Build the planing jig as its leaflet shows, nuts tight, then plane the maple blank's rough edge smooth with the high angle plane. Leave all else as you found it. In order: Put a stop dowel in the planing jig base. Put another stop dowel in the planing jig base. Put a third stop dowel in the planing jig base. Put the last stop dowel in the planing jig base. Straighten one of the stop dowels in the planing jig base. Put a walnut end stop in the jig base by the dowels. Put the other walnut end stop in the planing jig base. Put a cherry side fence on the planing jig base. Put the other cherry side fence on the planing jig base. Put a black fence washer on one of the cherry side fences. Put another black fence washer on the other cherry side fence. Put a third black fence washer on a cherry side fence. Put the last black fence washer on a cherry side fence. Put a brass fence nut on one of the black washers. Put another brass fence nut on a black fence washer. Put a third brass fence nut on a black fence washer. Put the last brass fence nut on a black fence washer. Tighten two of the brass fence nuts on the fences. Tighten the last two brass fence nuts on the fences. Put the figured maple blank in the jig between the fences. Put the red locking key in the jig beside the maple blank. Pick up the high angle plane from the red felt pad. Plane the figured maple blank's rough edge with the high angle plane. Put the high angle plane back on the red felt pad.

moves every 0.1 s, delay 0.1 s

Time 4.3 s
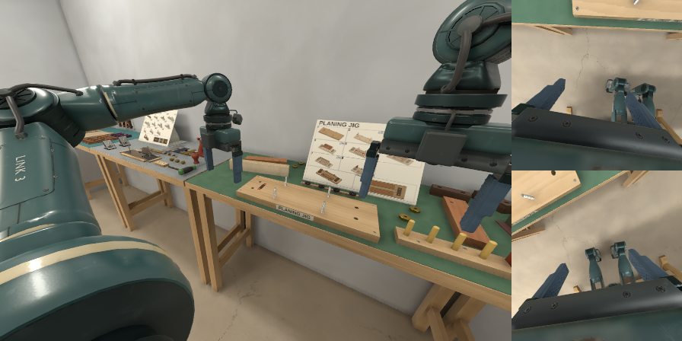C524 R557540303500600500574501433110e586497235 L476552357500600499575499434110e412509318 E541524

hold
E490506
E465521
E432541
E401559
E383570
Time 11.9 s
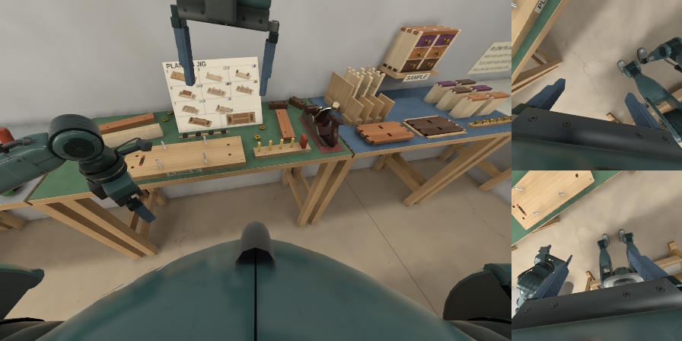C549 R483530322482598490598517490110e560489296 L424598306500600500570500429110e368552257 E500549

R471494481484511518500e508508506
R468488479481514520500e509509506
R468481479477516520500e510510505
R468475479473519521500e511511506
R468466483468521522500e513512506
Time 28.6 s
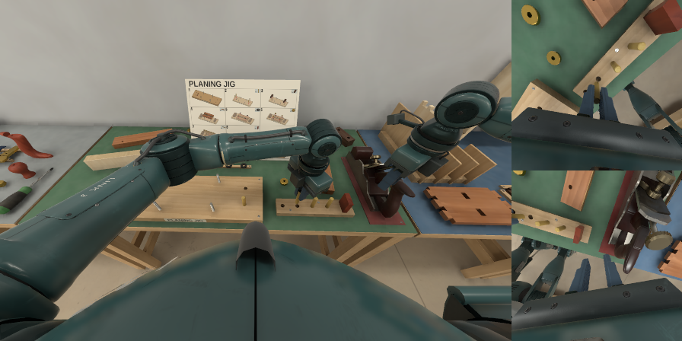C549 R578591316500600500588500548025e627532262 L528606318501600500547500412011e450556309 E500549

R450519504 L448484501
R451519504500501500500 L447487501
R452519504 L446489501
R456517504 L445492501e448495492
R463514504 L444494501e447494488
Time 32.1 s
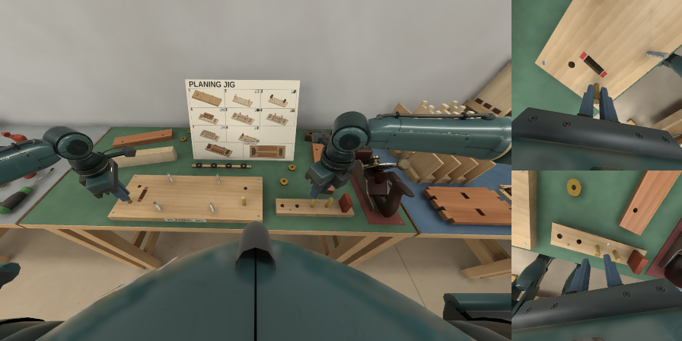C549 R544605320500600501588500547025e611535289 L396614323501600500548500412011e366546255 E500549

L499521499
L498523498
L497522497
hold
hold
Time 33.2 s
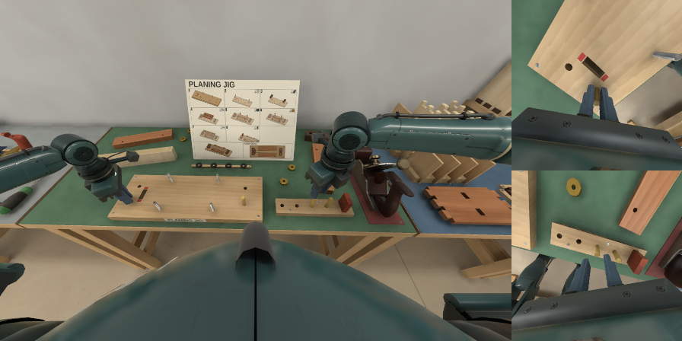C549 R543604320500600501588500547025e611535289 L396619323501600501548500412011e366547256 E500549

hold
hold
L499507498
L500499500
L501497500
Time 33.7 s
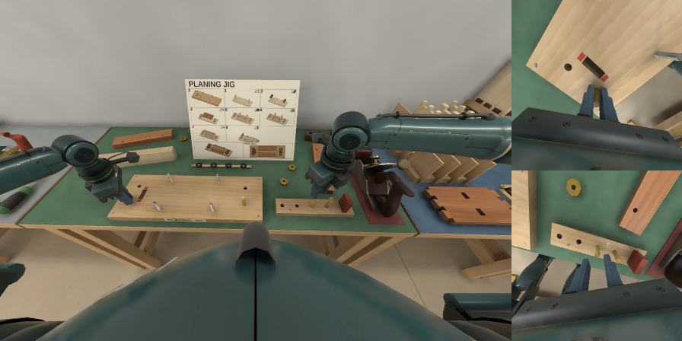C549 R544604319500600500588500547025e611535288 L396619322501600500547500412011e366547255 E500549

hold
hold
hold
L500487500
L500478500500497500500
L500477501501482500500
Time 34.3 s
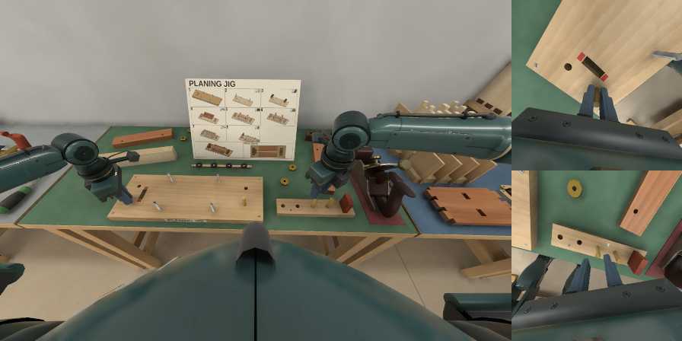C549 R544604319500600500588500547025e612535288 L397617322501600499549498413011e367546254 E500549

L500483501501466501500
L501488500500460501500
L501495499500462500500
L500501499500476500500
hold
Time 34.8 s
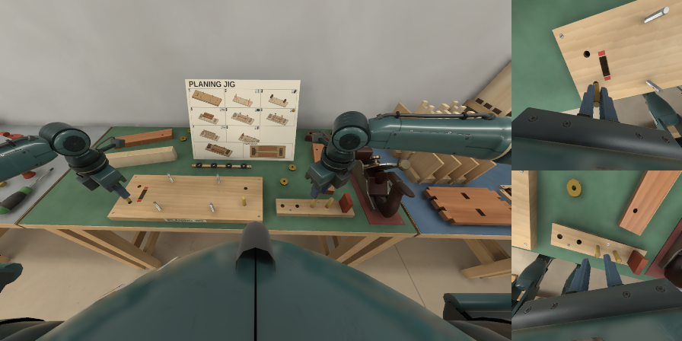C549 R544604319500600500588500547025e611535288 L396612322501600500590500456011e366545254 E500549

L500501499499499500500
hold
L500501500
hold
hold
L499499499507500497500
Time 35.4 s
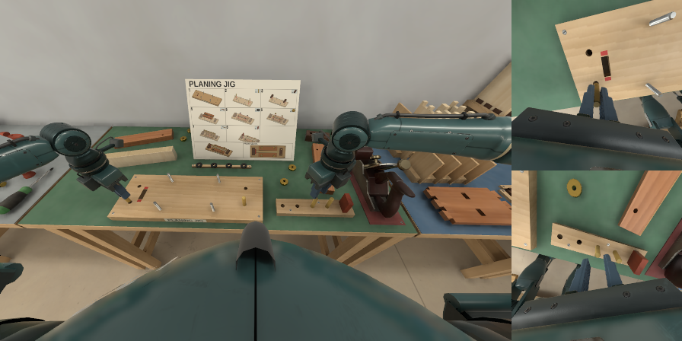C549 R544604319500600500588500547025e611535288 L396612322501600500590499457011e366546255 E500549

L499499497512500494500
L499502497509500495500
L500507499
L500510501
L499511500
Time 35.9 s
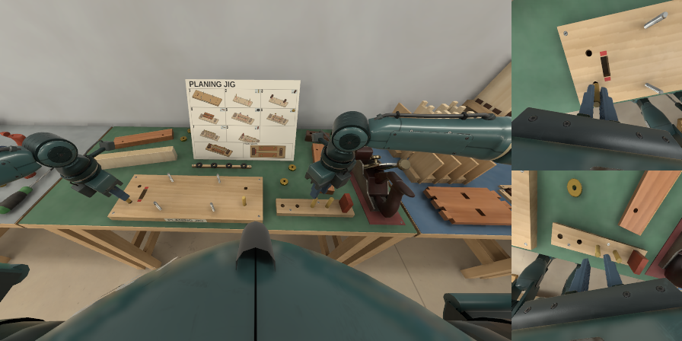C549 R544604319500600500588500547025e611535288 L396614322507599511590499457011e364543248 E500549

L499512499
L499516499
L499520499
L500523499
L499518498
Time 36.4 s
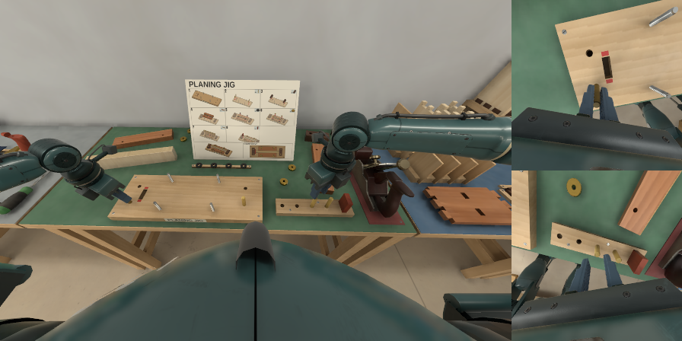C549 R544605319500600501588500547025e611535289 L396617322507599512590499457011e364543248 E500549

L499521497
L498524497
L498525496
L497522495
hold
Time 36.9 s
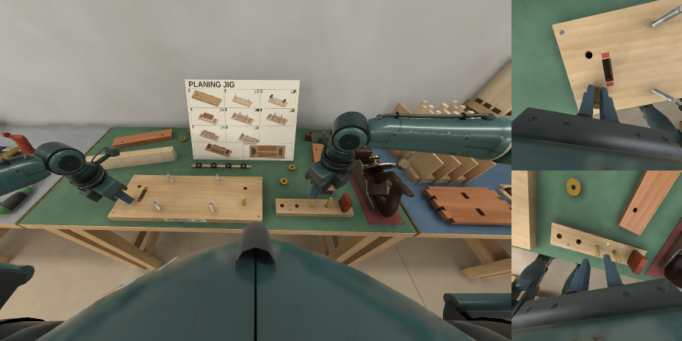C549 R543605320500600501588500547025e611535289 L395619323507599513590499457011e364544249 E500549

hold
hold
L499507495
L500499496
L500497497
hold
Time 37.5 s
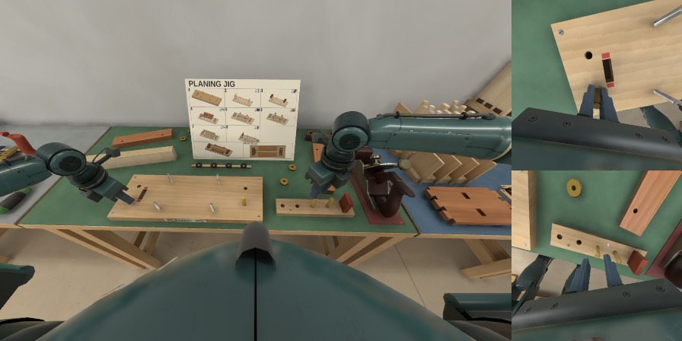C549 R544604319500600500588500547025e611535288 L396619322507599512590499457011e365544248 E500549

hold
hold
L500490498499500500500
L500480499500497500500
L500482500499483498500
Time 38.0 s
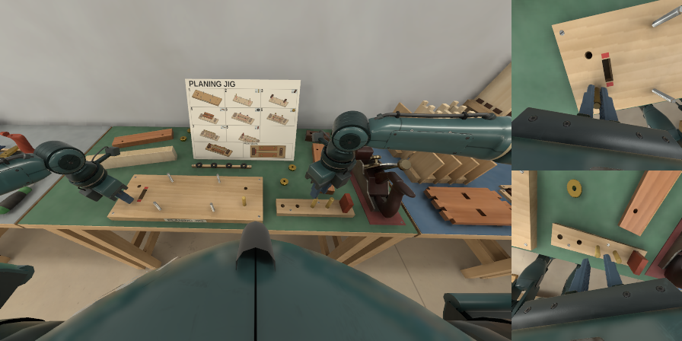C549 R544604319500600500588500547025e611535288 L396616322507599512590499457011e364543248 E500549

L500490501498468496500
L500496501498461495500
L500497500498462495500
L500498500499475497500
hold
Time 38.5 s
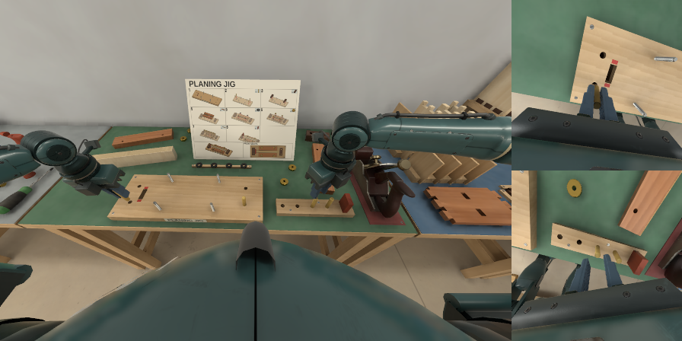C549 R544604319500600500588500547025e611535288 L396611322507599512599492514011e364542248 E500549

hold
L500501500500500500500
hold
hold
L500502498500500504500e500498503
L500504497500499509500
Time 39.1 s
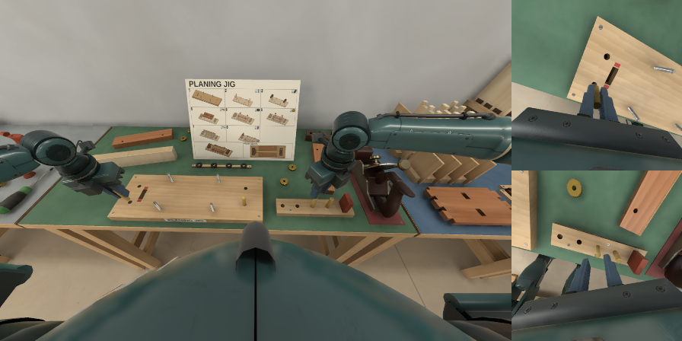C549 R544604319500600500588500547025e611535288 L396612322504599512598494517011e364542248 E500549

L501506498500499507500
L500510499
L499511500
L499510500
L500511499
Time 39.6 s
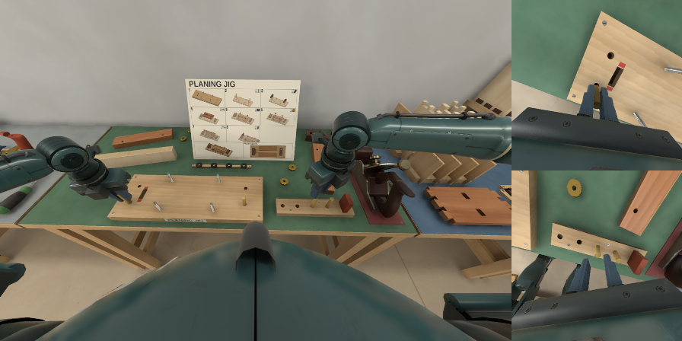C549 R544604319500600501588500547025e611535289 L396615322498599512598500518011e364543250 E500549

L500515499
L499519499
L499523499
L499526498
L499528496
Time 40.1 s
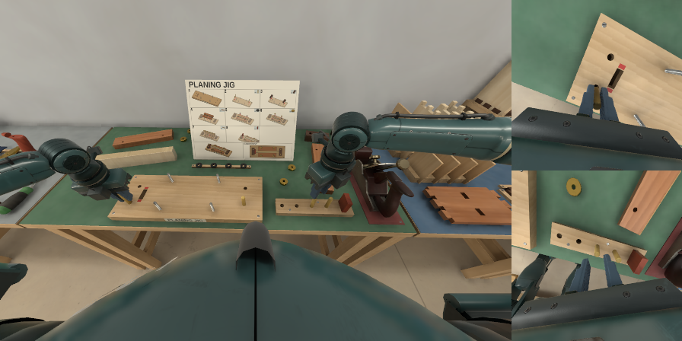C549 R544605320500600501588500547025e611535289 L395617323498599514598499518012e364544250 E500549

L498527495
L498522496
hold
L498518496
hold
hold
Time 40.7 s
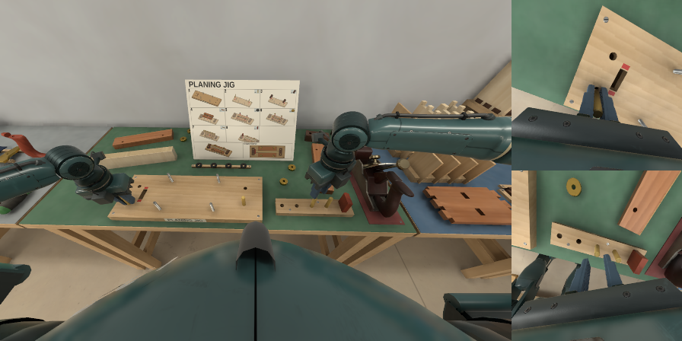C549 R543605320500600501588500547025e610535289 L395621322498599514598499518011e364545250 E500549

L499509500499500500500
L499502504500500500500
L499500505
L499500504501500500515
hold
hold
